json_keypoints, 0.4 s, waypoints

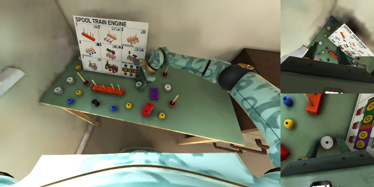R 537 4 17, -14 49 -86, 97 26 -1, 58. L 634 431 493, 30 5 -95, 27 -96 3, 58. Base. Camera 191 -1 488, 51 -1 -86, -1 -100 0
{"right": {"points": [553.1, -54.5, 120.5, 499.1, -6.0, 17.3, 574.2, 13.8, 16.6]}, "left": {"points": [597.5, 424.9, 607.2, 644.3, 393.8, 494.2, 623.5, 468.9, 491.8]}, "base": [0.0, 0.0, 0.000]}

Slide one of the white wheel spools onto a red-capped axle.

{"right": {"points": [553.2, -54.2, 121.1, 524.0, 0.8, 17.7, 549.6, 7.5, 17.4]}, "left": {"points": [597.6, 425.0, 607.3, 644.2, 393.8, 494.2, 623.5, 469.0, 491.9]}, "base": [0.1, 0.1, 0.000]}
